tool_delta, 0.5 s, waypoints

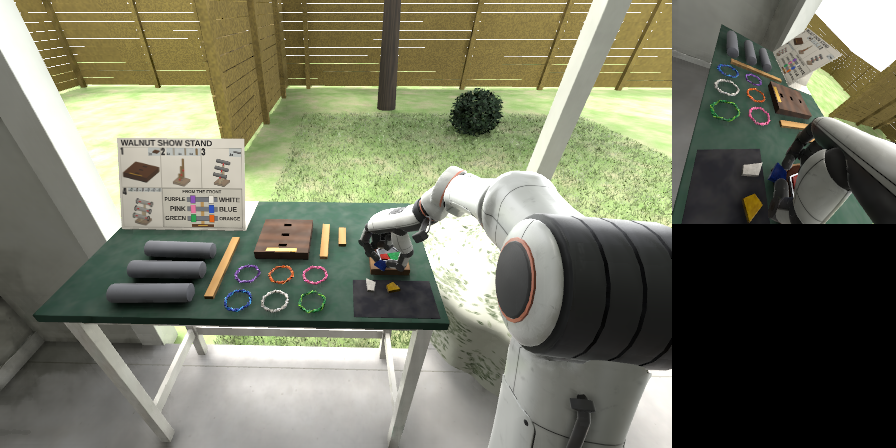R 125 561 607, 0 100 0, -78 0 63, 9, tips 25 44 155, 26 85 157, 9 64 89, -14 61 80, -31 59 72. Base. Camera 618, 0 58 81, 100 0 0

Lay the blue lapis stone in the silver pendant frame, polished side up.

R471519500499500457491t501510496i502491495m500500500r500500500l501500500 B500500500
